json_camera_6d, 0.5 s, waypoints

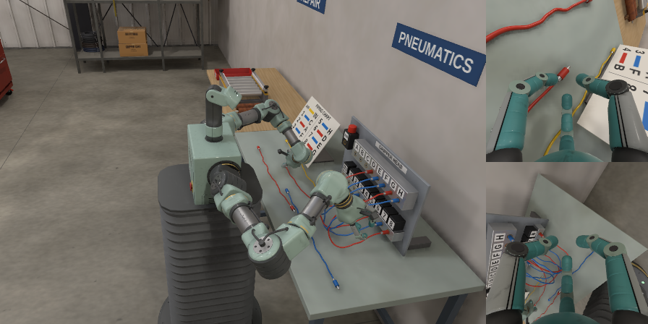R 389 212 1182, 57 63 53, -80 58 17, 32, tips 0 -24 146, 21 12 147, -20 12 147. L 249 0 2032, -19 14 97, -10 -99 13, 32, tips 0 24 147, 21 -12 147, -21 -12 146. Base. Camera 1112, 4 -85 -52
{"right": {"position": [0.389, 0.212, 1.182], "rotation": [0.201, 0.521, -0.830, -0.796, 0.581, 0.172], "gripper": 0.032, "thumb": [0.000, -0.024, 0.146], "index": [0.021, 0.012, 0.147], "middle": [-0.020, 0.012, 0.147]}, "left": {"position": [0.249, 0.000, 2.032], "rotation": [-0.975, 0.076, -0.207, -0.103, -0.987, 0.126], "gripper": 0.032, "thumb": [0.000, 0.024, 0.147], "index": [0.021, -0.012, 0.147], "middle": [-0.021, -0.012, 0.146]}, "base": [0.000, 0.000, 0.000]}

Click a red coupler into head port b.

{"right": {"position": [0.389, 0.212, 1.182], "rotation": [0.201, 0.520, -0.830, -0.795, 0.581, 0.171], "gripper": 0.031, "thumb": [0.000, -0.024, 0.147], "index": [0.021, 0.012, 0.147], "middle": [-0.020, 0.012, 0.147]}, "left": {"position": [0.244, 0.002, 2.072], "rotation": [-0.972, 0.092, -0.217, -0.120, -0.985, 0.120], "gripper": 0.032, "thumb": [0.000, 0.023, 0.147], "index": [0.021, -0.012, 0.146], "middle": [-0.020, -0.012, 0.146]}, "base": [0.000, 0.000, 0.000]}
